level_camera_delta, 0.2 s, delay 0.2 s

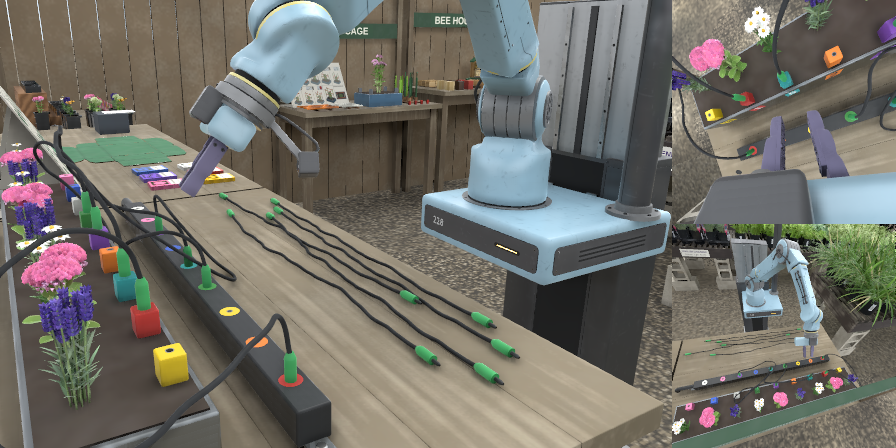R -151 148 608, -55 79 -27, -31 11 95, 24. Base. Camera 352, 0 30 95, 100 0 0

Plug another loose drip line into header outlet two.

R562504510494535456500
